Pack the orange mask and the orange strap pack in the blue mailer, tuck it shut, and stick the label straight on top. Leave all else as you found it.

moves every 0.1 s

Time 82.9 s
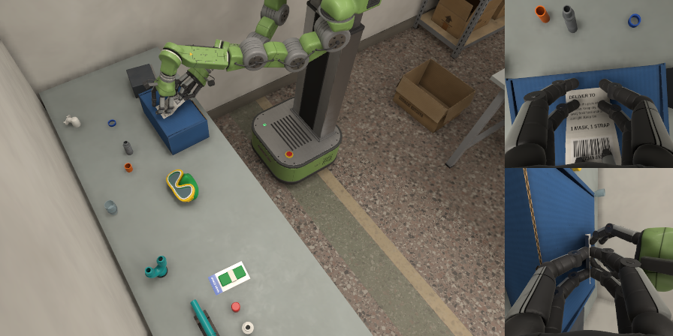C557 R429805535433540437466409478000t518495646i518507646m482507646r482495645e510818629 L410810523468593484456500590028t518522647i518478647m482478647r482522647e504764552

L501509501
L502510501
Lr500500501
hold
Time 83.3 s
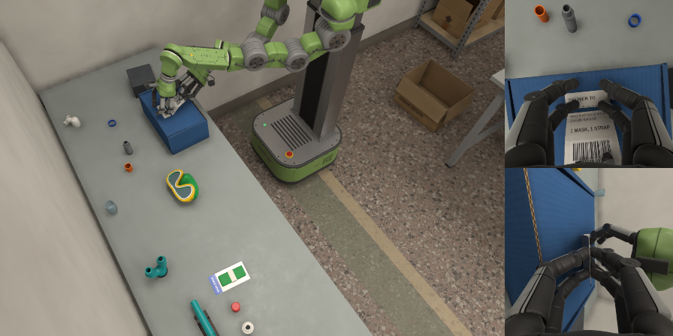C557 R429805535433540437466409478000t518495646i518507646m482507646r482495645e510818629 L410810523467593484456500590028t518522647i518478647m482478646r482522646e505765552

R501499500 Lm500500501
hold
Rt500504498i500492496m500492496r500506497
Rt500501500i500499500m500499500r500501500
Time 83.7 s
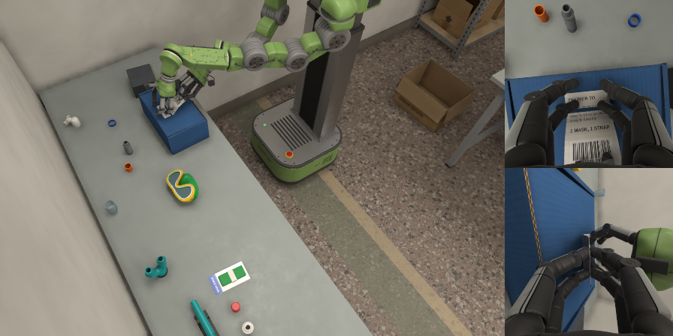C557 R429805535433540437466409478000t518495646i518507646m482507646r482495645e510818629 L410810523467593484456500590028t518522647i518478647m482478646r482522646e504765552

Rt500499500i500501500m500501500r500499500
Rt500498500i500502500m500502500r500499500 Lm500501502
Rt500498500i500502500m500502500r500498500
Rt500497500i500503500m500503500r500497500
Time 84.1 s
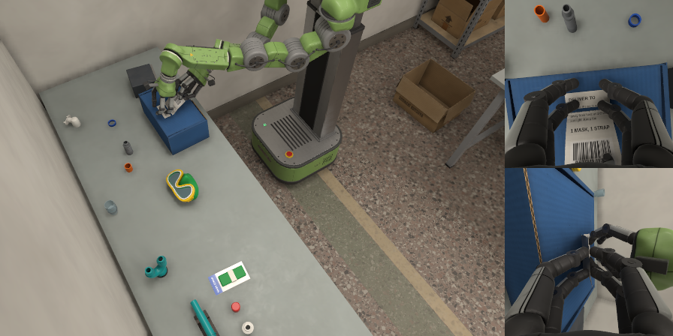C557 R429805535433540437466409478001t518493646i518509646m482509647r482493646e510818629 L410810523467593484456500590028t518522647i518478647m482478647r482522647e504765552

Rt500490500i500508500m500508500r500490500
Rt500485500i500510500m500510500r500485500 Lr500500501
Rt500485500r500484501
Rt500490500r500488501 Lm500500501
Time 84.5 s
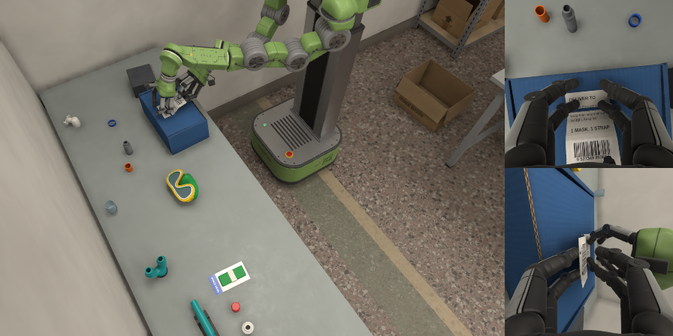C557 R429805535433540437466409478023t518479646i518518646m482518647r482480646e510818629 L410810523467593484456500590028t518522647i518478647m482478647r482522647e504765552

Rm500502500r500492501
Rt500502499i500495498m500494498r500504499
Rt500509499i500489497m500487496r500514497
Rt500511498i500486496m500485495r500518496
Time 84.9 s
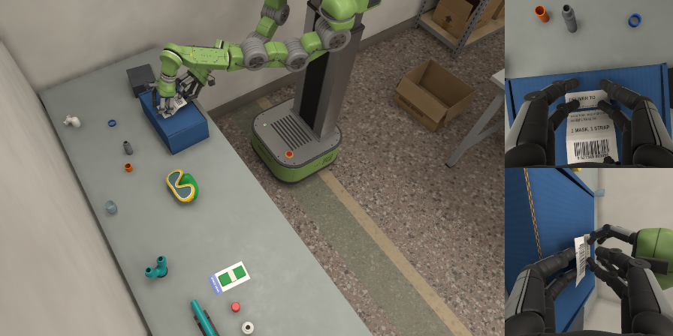C557 R429805535433540437466409478020t518478645i518515645m482514645r482480645e510818629 L410810523467593484456500590028t518522647i518478647m482478647r482522647e504765552

Rt500507499i500492498m500492498r500510498
Rt500502500i500499500m500499500r500503500
R500500500t500498501i500503502m500503502r500498501 Lm500499500
Rt500499501
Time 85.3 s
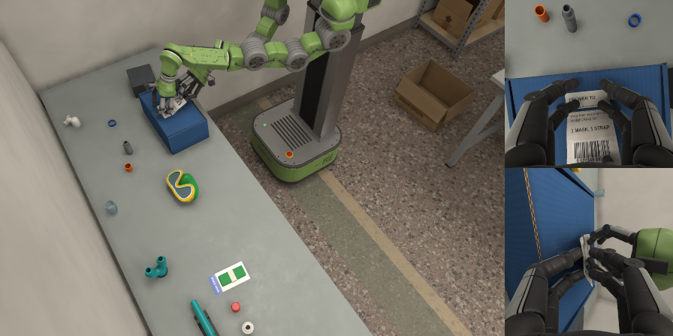C557 R429805535433540437466409478008t518485645i518508644m482507643r482488644e510818629 L410810523467593484456500590028t518522647i518478647m482478647r482522647e504765552

Lr500501500
Rm500501501r500499501 Lm500500501
Rt500500501i500501501m500501501r500499501
Rt500499501i500502501m500502501r500498501
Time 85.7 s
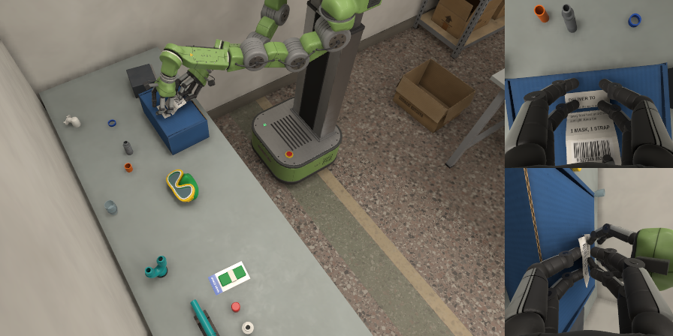C557 R429805535433540437466409478010t518484646i518510645m482509645r482486645e510818629 L410810523467593484456500590028t518522647i518478647m482478646r482522646e504765552

R501500500
R502500501
hold
R502500501
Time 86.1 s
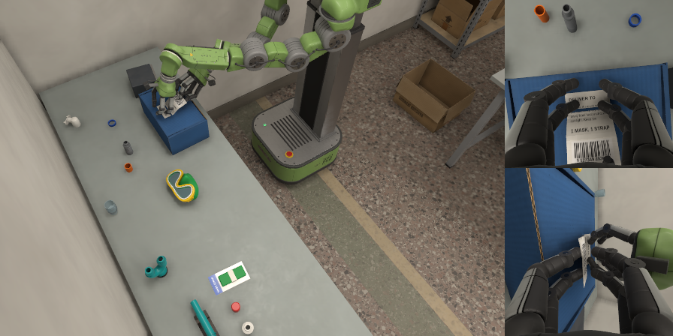C557 R430805536433540437466409478012t518483646i518511646m482510645r482485646e510818629 L410810523467593484456500590028t518522647i518478647m482478646r482522646e504765552

Rm500501501
Ri500501501 Lr500501501
R502499500
R502499501
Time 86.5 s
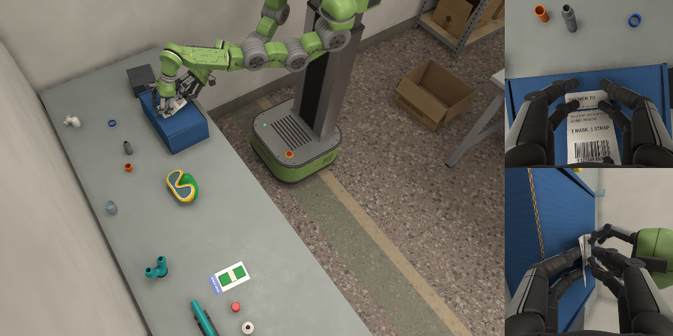C557 R430805536433540437466409478013t518483646i518512646m482511646r482484646e511818630 L410810523467593484456500590028t518522647i518478647m482478646r482522646e504765552

R502499501 Lm500500502
R502499501
R503499501 Lm500499502
L501510501r500500501
